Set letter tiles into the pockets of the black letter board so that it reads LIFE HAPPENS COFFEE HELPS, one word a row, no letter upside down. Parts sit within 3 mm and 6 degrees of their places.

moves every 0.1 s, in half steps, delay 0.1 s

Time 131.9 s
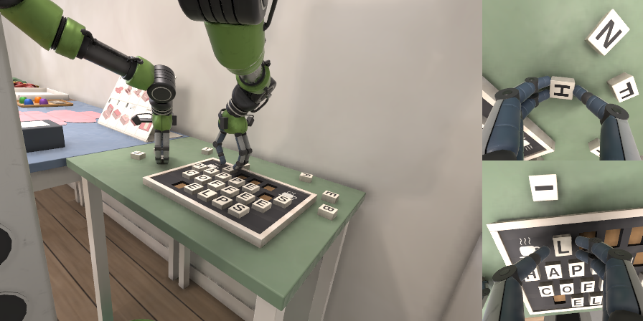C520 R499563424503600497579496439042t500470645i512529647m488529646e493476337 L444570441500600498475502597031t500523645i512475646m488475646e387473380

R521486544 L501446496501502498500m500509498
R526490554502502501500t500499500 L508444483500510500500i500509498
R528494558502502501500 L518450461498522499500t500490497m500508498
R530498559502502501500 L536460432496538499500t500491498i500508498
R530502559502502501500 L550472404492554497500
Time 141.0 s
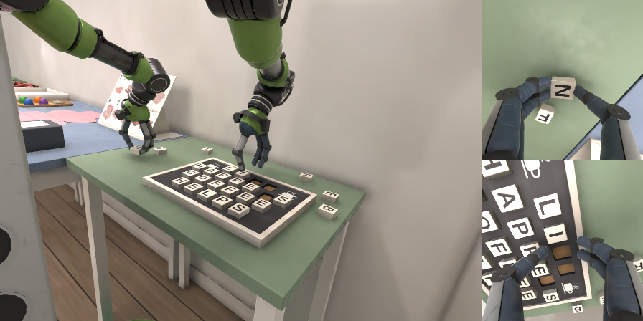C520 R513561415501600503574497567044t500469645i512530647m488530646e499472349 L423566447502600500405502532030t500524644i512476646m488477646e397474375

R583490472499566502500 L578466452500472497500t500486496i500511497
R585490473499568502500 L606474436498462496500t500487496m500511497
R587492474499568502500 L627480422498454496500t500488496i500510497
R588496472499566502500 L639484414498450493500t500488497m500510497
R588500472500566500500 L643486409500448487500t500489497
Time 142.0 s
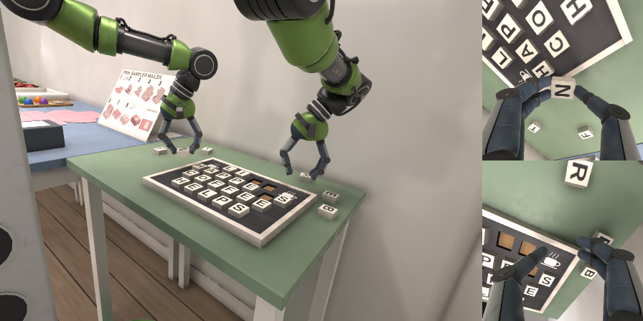C520 R547560404501600501599499483045t500468646i512530647m488530646e510472342 L467557421514599505403514478031t500525644i512476646m488477646e398476393

R578512475500560500500 L651506408486446504500
R569516478498554499500 L653508409487446507500
R555518482498542499500 L651508408488446503500
R540518488500532497500 L649508408490446497500
R522520492 L635512415491450495500
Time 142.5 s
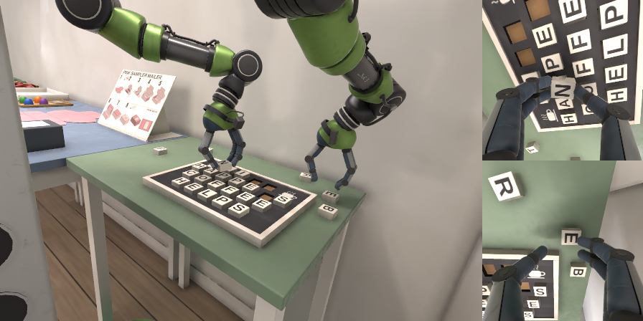C520 R563563399500600499583499445045t500468646i512530647m488530646e516470341 L500558401511599502420511441031t500525644i512476646m488477646e427476399

R509520495501510498500 L617516426492456494500
R502514497 L590518444494466495500
R498508499 L565520459495474496500
L540522475
L520524488
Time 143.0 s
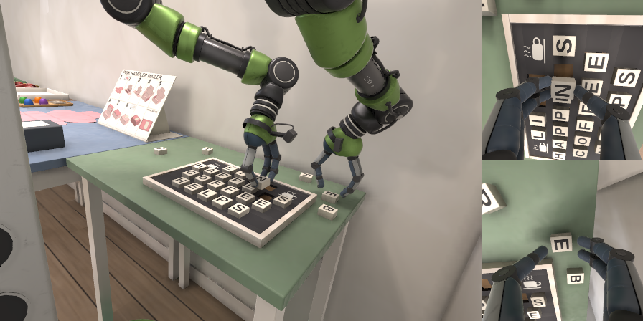C520 R566566398501600500580499439045t500468646i512530647m488530646e518470341 L520562389513599502437510423031t500525644i512476646m488477646e444471399

L507518495500496497500
hold
hold
hold
hold
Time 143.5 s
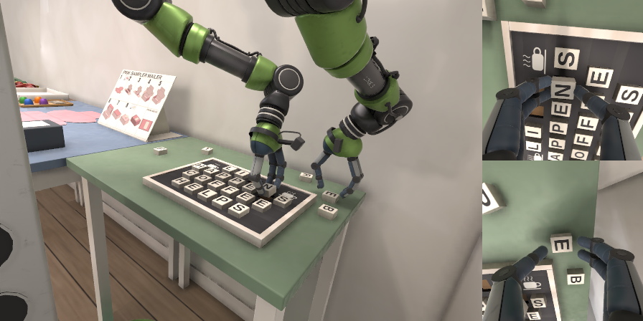C520 R566566398501600500580499439045t500468646i512530647m488530646e518470341 L522565388514599502439510421031t500525644i512476646m488477646e446471398

hold
hold
R497498500
R496498502 L496498502
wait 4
R497504500 L497506500498502499500
R497512500 L497512500498504499500
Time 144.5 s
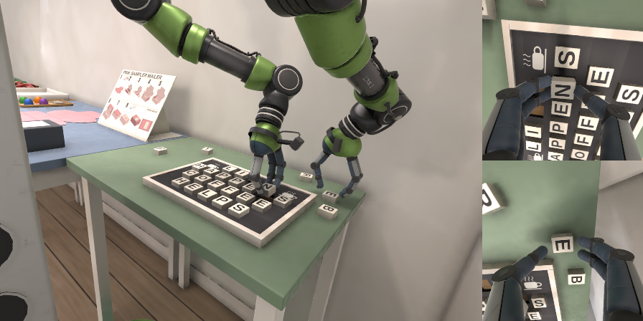C520 R565566399501600500580499439045t500468646i512530647m488530646e518470341 L521565388514599502439510421031t500525644i512476646m488477646e446471399

R497518500 L496514502
R497520500 L494512501499502504500
R498516499 L497510500498500516500
R498510499 L504508501499500524500
R498506499 L504506501498500522500
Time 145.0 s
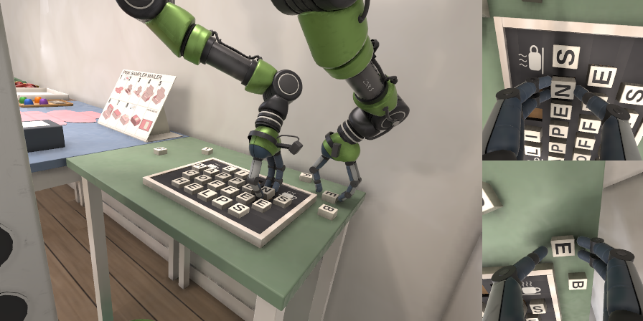C520 R565570399501600500580499440045t500468646i512530647m488530646e520469343 L521567388512599501438508422031t500525644i512476646m488477646e449469399

hold
hold
Li500510497
hold
hold
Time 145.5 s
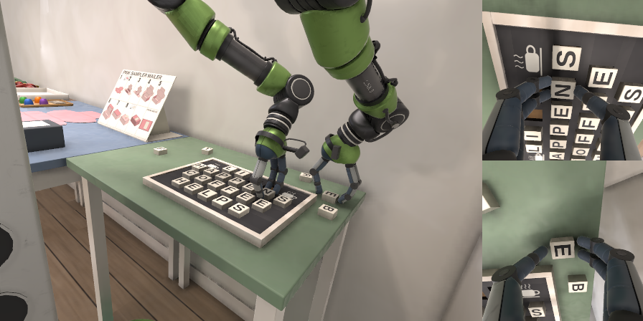C520 R565571399501600500580499439045t500468646i512530647m488530646e521468344 L522568388502600500437501422031t500525644i512476646m488477646e459464399

Rt500505500i500496500m500496500 L497500500t500492498i500508498m500507499
R497500498t500506500i500495500 L497498500t500497499i500503499m500502499
Rt500506500i500495500m500495500 L497496500t500501500i500499500m500499500
Ri500496500m500496500 L498492499t500502500i500498500m500498500
Rt500504499m500498500 L498476499t500503500i500497500m500497500
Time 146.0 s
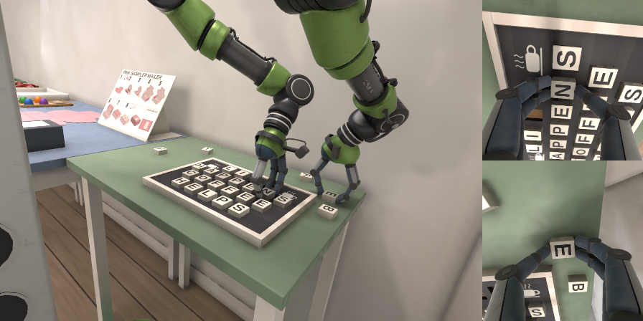C520 R565571398501600500580499439035t500474646i512526647m488526646e520468343 L522568388502600500437501422033t500526645i512475646m488475646e459464399

R496496499t500509497i500494498m500495499 L494462501t500503500i500496500m500496500
R497488500t500514495i500490497m500491497 L476460517
R497476500t500512496 L454470535502500501500t500502500i500497500m500497500
R497456500m500491498 L426478562t500502500
R494444501t500510497 L403484581t500502501
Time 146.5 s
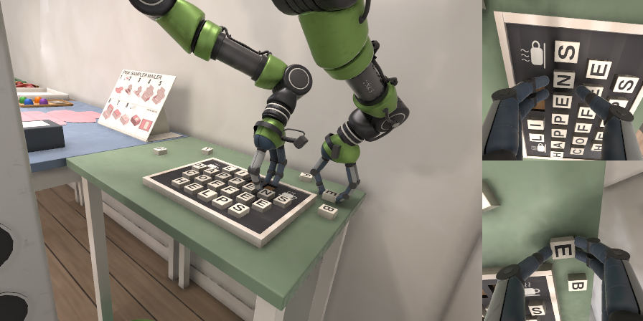C520 R565570398501600500580499440031t500477645i512525646m488525646e519469343 L519563390503600500437502422041t500529645i512471646m488471646e451468400

R484442500500488500500 L383486597503498500500m500499500
R472450501502472501500 L374488605
R455464503503452500500 L369490608
R443476504506436499500 L368492610503498500500
R431486504506424499500 L367492611507498495500
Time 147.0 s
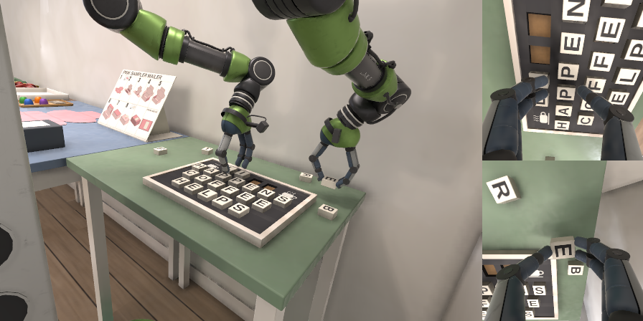C520 R561559399501600501588499453031t500477645i512525646m488525646e513472339 L496560411503600501438503422044t500531646i512470646m488470646e424476402

R425490505507418501500 L365494610510498490500
R421492504506414499500 L365496610511500489500
R421494504507412498500 L363500609512500491500
R421498504508412496500 L366502609511500499500
R422500505508412496500 L368506610510498503500
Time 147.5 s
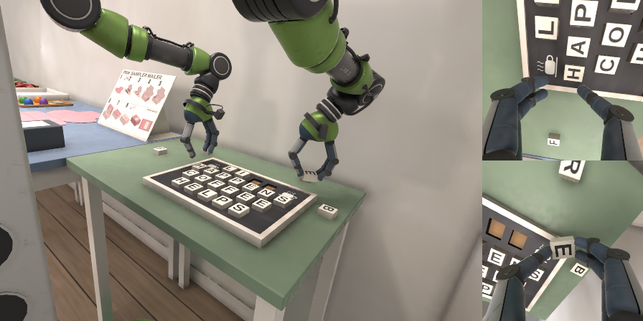C520 R546558400501600506600499508031t500477645i512525646m488525646e507473339 L470559433509599506439510421044t500531646i512470646m488470646e408477395

R421504504508412496500 L369508611509498505500
R422506505509414495500 L369512608507498508500
R426510503508420493500 L381514600501500508500
R435512502507430495500 L395518588497500510500
R448518502504444495500t500509498 L417518570494500511500
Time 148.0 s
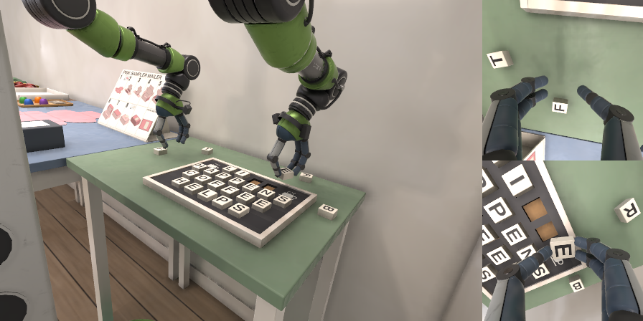C520 R533559401499599512582494558031t500477645i512525646m488525646e501475337 L448561453507599509440512421044t500531646i512470646m488470646e408477393

R463524502504458495500 L438520553493500509500
R477528500502474497500 L462522532491500508500
R488526499i500491498m500492498 L481524518489500507500
R494518498i500492498 L492518507
Rt500509498m500493498
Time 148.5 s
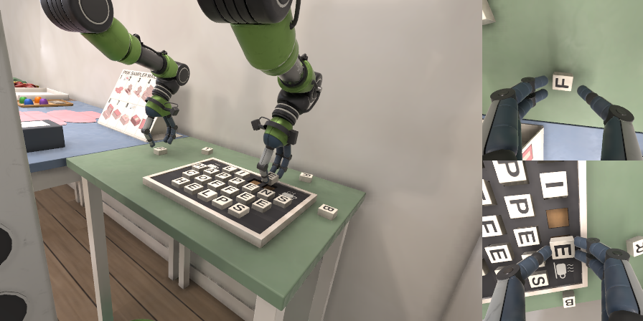C520 R525564402498599514562490578031t500476645i512524646m488524646e499475338 L436565463502600502439503421044t500531646i512470646m488470646e413477403

hold
Ri500493498
Rt500508498m500494498
hold
hold
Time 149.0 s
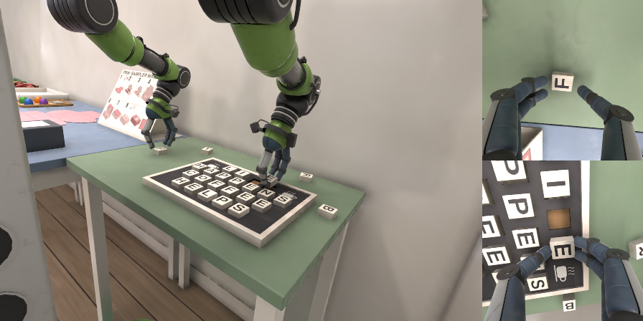C520 R525565402498599514562490578032t500476645i512524646m488525646e499475338 L436566463501600501439501421044t500531646i512470646m488470646e414477404

hold
R501500498 L500500497
R502500497 L501500496
hold
hold
hold
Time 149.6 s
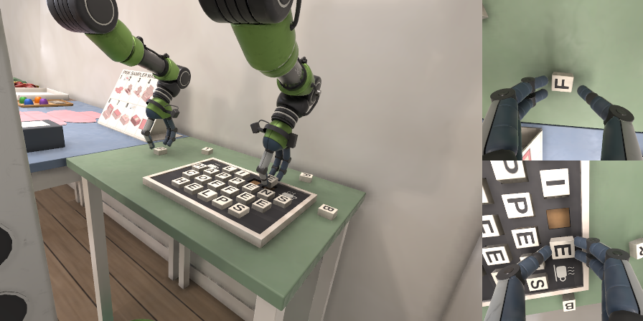C520 R525565402498599514562490578032t500476645i512524646m488525646e499475338 L436566463501600501439501421044t500531646i512470646m488470646e414477404

hold
R500504497 L501506498
R502508494 L501512498
R502510494 L501518498
R502510494496502499500 L500520497
R500510500485502496500 L498516499
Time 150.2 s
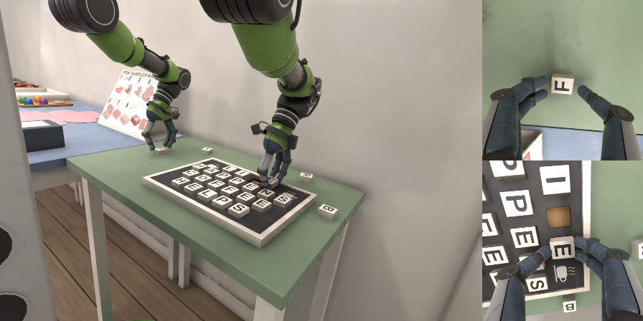C520 R526566401498599514562490578032t500476645i512524646m488525646e499475338 L436568463501600501439501421044t500531646i512470646m488470646e414477405

R499512504477500494500 L498512499
R498508506479500494500
hold
R498504499494500498500
Rm500493498
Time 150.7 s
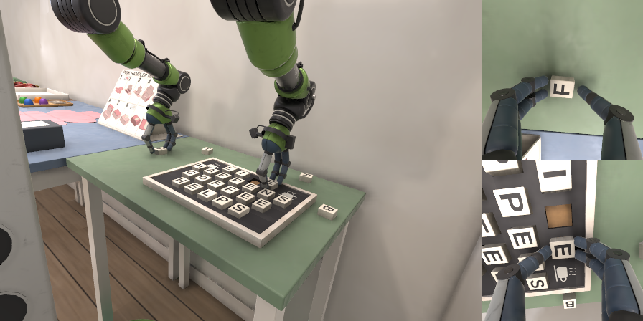C520 R526568402501600502562497578032t500476645i512524646m488525646e502473345 L436571463501600501439501421044t500531646i512470646m488470646e415477405

R500502497
hold
Rt500507498i500494499m500495499 Lt500496500i500504500m500504500
Rt500502500i500498500m500498500 L500500500t500495500
R500500497t500499500i500501500m500501500 Lt500495500i500504500m500504500
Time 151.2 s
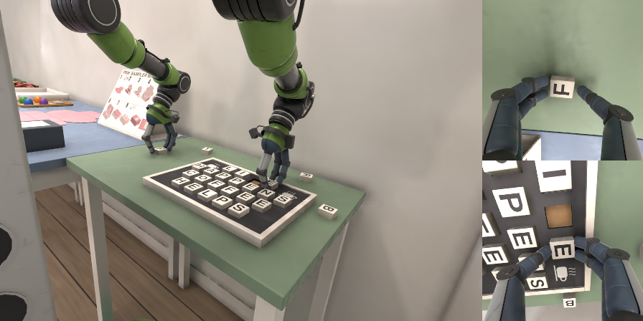C520 R526568402501600502562498579032t500476645i512525646m488525646e502472346 L436571463501600501439501421039t500529646i512473646m488472646e415477405

R500498497t500498500i500502500m500502500 Lt500496500i500504500m500504500
R500492497t500496500i500503500m500503500 Lt500493498i500505499m500505499
R498478496i500503500m500503500 Lt500486496i500510498m500510498
R500462497t500497500m500502500 Lt500483494i500513497m500513497
R509462495503500500500t500498500 L500488497t500486495i500512497m500512497
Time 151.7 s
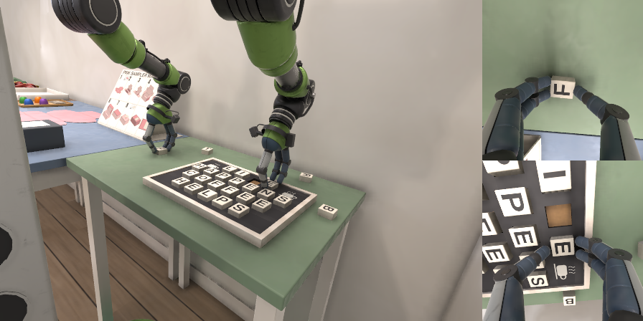C520 R526565402501600502562498579040t500471645i512528647m488528646e501473344 L436571463501600501439501421031t500523645i512475646m488475646e415477406

R523468493504500498500t500498500i500501500 L498476496501498498500t500487496
R541476487508500496500m500501500 L500458497505498497500t500489497i500511497m500511497
R555480485509500495500 L501444496512500494500t500490497i500510497m500510497
R568480482509500495500 L518442484516500492500i500509498m500509498
R576480481507500495500 L539448467517500491500t500491498
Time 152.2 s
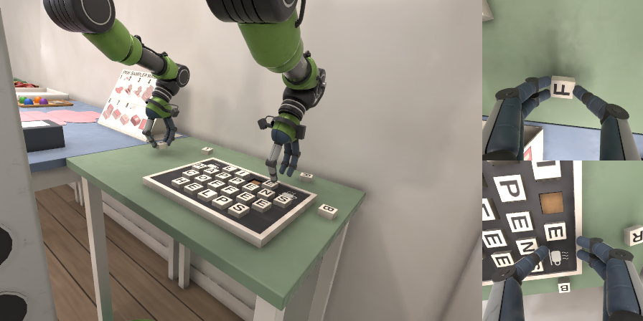C520 R534560400504600506562493578042t500470645i512529647m488529646e501474340 L437563463503600506440507420031t500524645i512476646m488475646e412477399

R580480479505500494500 L569462448513500490500m500508498
R582482480 L594472432509502489500t500492498i500508498
R583486482 L616480421501502488500
R583488482500500497500 L628486412497502488500t500492498i500507498m500507498
R579492481496500499500 L634490407493502489500
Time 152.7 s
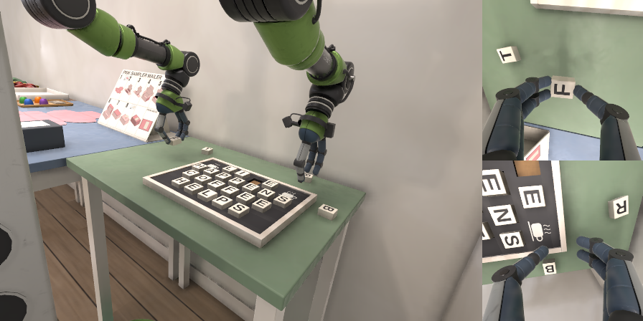C520 R550557396506599509562490578043t500470645i512529647m488529646e506473341 L455557451510599512440515421031t500524645i512476646m488476646e407477393

R575494483493500502500 L638492405491502493500
R568500485489500507500 L638496405488502499500t500493498i500506498
R563502488487500510500 L638500405486502502500m500506498
R557502489488500509500 L641504405
R550500488 L641506405490500500500
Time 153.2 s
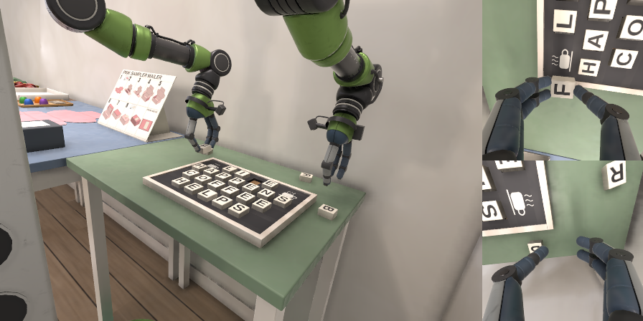C520 R564557394501600502562497579043t500470645i512529647m488529646e518467349 L482557432511599506439511421031t500524645i512476646m488476646e415477400

R541498489495500503500 L639506404492500497500t500491497i500507498m500507498
R531498489 L635508405494500495500t500490497i500508498m500508498
R521498493 L623512411
L609516423497502495500i500509498
R502498497 L584520442
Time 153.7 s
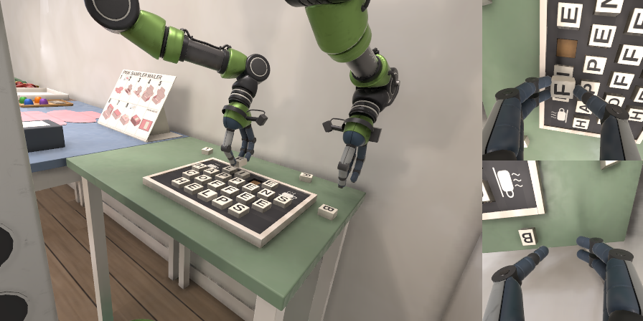C520 R570557392500600500562500579043t500470645i512529647m488529646e524464352 L508559415512599503439510421031t500524645i512476646m488476646e433475404

L561522459
L535524474498500496500
L516524487
L505518494
hold
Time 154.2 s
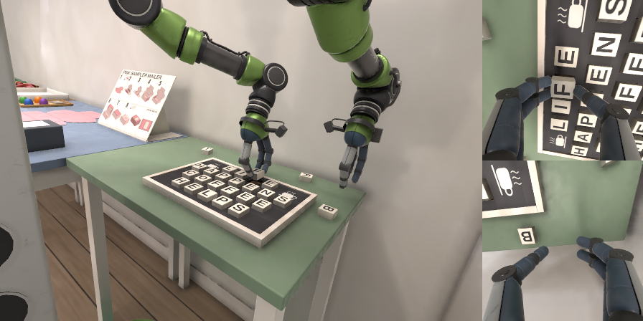C520 R570557392500600500562500579043t500470645i512529647m488529646e524464352 L516564409514599502439510421031t500524645i512476646m488476646e441472404

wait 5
R497498500 L497498500
hold
hold
hold
L496506502502498501500
R496496499 L494510501503498502500
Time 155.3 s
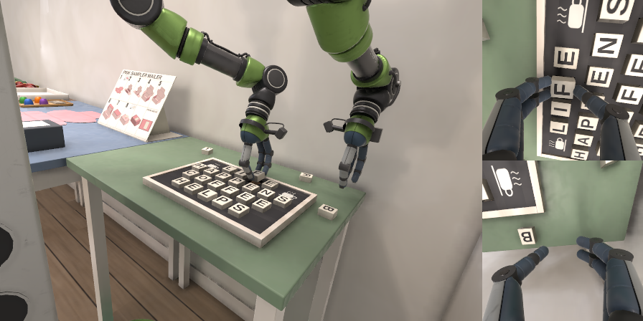C520 R570557392500600500562500579043t500470645i512529647m488529646e524464352 L516565409514599502439510421031t500524645i512476646m488476646e442472405

L494512501502498504500
L493510499501500508500
L500512500499500517500
L504512501499500524500
L504508501500500523500
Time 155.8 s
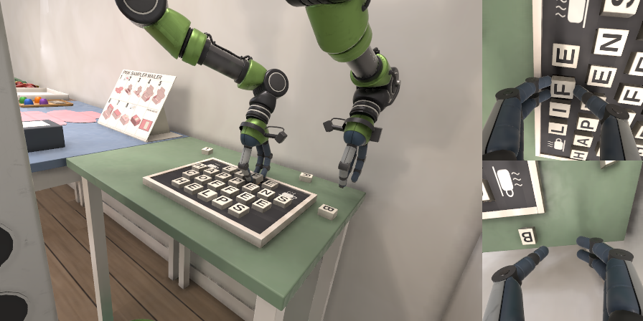C520 R570557392500600500562500579043t500470645i512529647m488529646e524464352 L516567409508600503439507421031t500524645i512476646m488476646e449469406

hold
hold
hold
R497498500
hold
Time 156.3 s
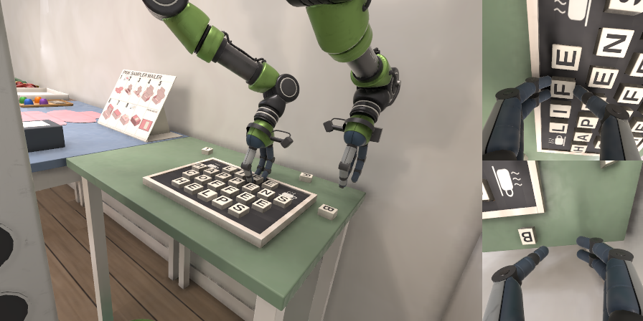C520 R570557392500600500562500579043t500470645i512529647m488529646e524464352 L516568409500600503439502421031t500524645i512476646m488476646e455466407

hold
L497500500t500493498i500507498m500507498
R498498499 L497498500t500498500i500502500m500502500
L497496500t500501500i500499500m500499500
L497492500t500502500i500498500m500498500
L497478500t500503500i500497500m500497500
L496462502i500497500m500497500
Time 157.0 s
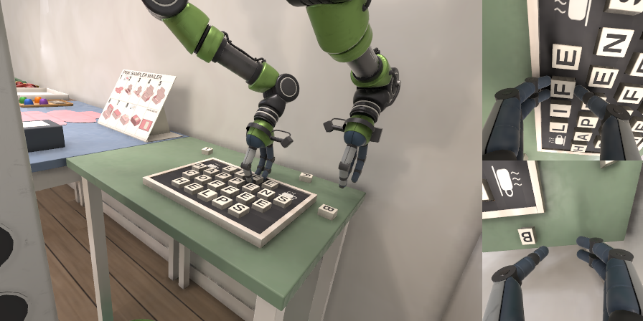C520 R570557392500600500562500579043t500470645i512529647m488529646e524464352 L516567410500600503439502421035t500526645i512474646m488474646e454466407

L481458518501494498500t500502500
L463462537501488498500t500502500i500498500
L441464565501482496500t500502500
L424462587502476494500t500502500m500499500
L407460605503470492500
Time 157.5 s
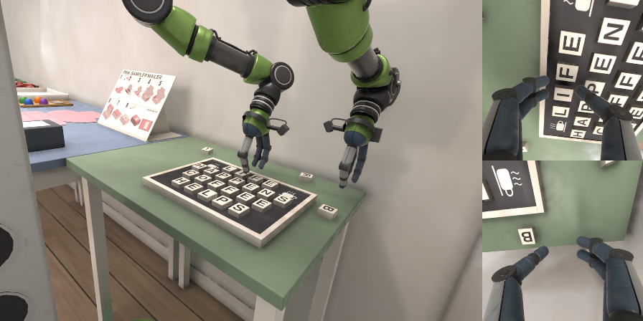C520 R570557392500600500562500579043t500470645i512529647m488529646e524464352 L511560416501600503444503417041t500529645i512471647m488471646e441472407

L399460616505466494500
L392464621506466492500
L392468624506466492500
L390474624505464491500
L392478624505464491500
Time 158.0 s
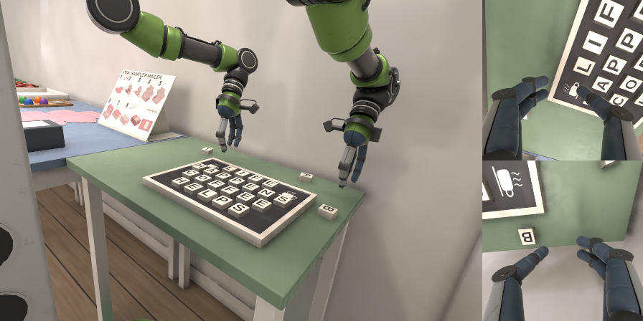C520 R570557392500600500562500579043t500470645i512529647m488529646e524464352 L492553440506600506464508407042t500530645i512471647m488471646e423476406

L398484613506466492500
L411488600506472492500
L429492581504478495500
L447494560501484498500
L468496538500490500500
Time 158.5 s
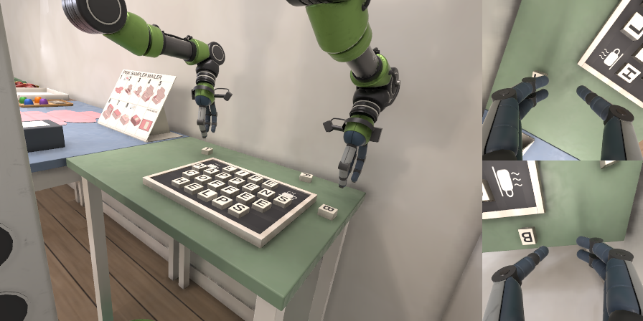C520 R570557392500600500562500579043t500470645i512529647m488529646e524464352 L474550460510599510484511402042t500530645i512471647m488471646e418477406

hold
hold
L497500500502498501500
hold
hold
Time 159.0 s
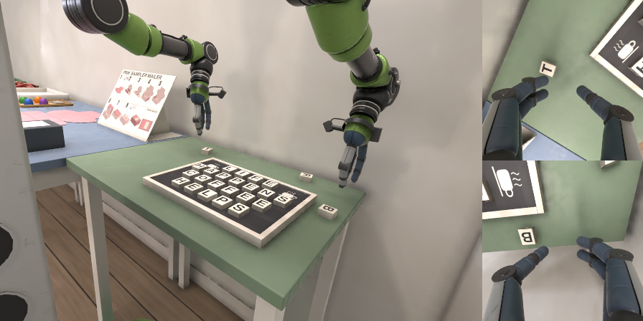C520 R570557392500600500562500579043t500470645i512529647m488529646e524464352 L472550464509599510487511401042t500530645i512471647m488471646e418477407

hold
hold
hold
hold
hold
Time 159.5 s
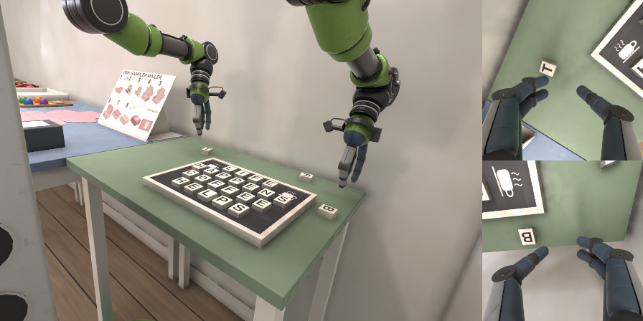C520 R570557392500600500562500579043t500470645i512529647m488529646e524464352 L472550464509599510488511401042t500530645i512471647m488471646e418477407

hold
hold
hold
hold
hold
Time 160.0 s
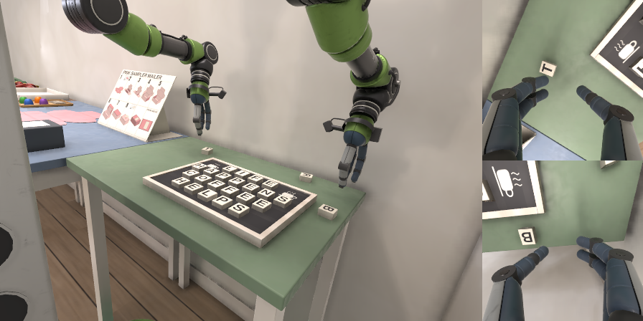C520 R570557392500600500562500579043t500470645i512529647m488529646e524464352 L472550464509599510488511401042t500530645i512471647m488471646e418477407

done
